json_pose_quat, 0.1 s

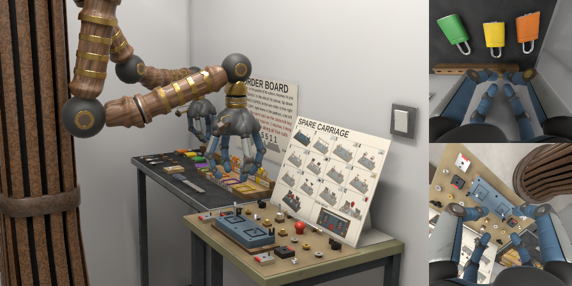R 374 -302 185, 0 0 -100, 10 100 0, 78, tips 0 -49 179, 49 0 179, 0 48 179, -48 0 179. L 720 543 78, 20 -1 -98, -68 72 -15, 24, tips 0 22 179, 22 0 179, 0 -21 178, -22 0 179. Base. Camera -354 -1538 598, 46 86 -23, 88 -47 0
{"right": {"position": [0.374, -0.302, 0.185], "rotation": [0.000, 0.049, 0.999, 0.000], "gripper": 0.078, "thumb": [0.000, -0.049, 0.179], "index": [0.049, 0.000, 0.179], "middle": [0.000, 0.048, 0.179], "ring": [-0.048, 0.000, 0.179]}, "left": {"position": [0.720, 0.543, 0.078], "rotation": [0.091, -0.374, 0.922, -0.042], "gripper": 0.024, "thumb": [0.000, 0.022, 0.179], "index": [0.022, 0.000, 0.179], "middle": [0.000, -0.021, 0.178], "ring": [-0.022, 0.000, 0.179]}, "base": [0.000, 0.000, 0.000]}

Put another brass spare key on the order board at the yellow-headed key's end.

{"right": {"position": [0.374, -0.303, 0.185], "middle": [0.000, 0.049, 0.179]}, "left": {"position": [0.719, 0.549, 0.061], "rotation": [0.095, -0.375, 0.921, -0.039]}}
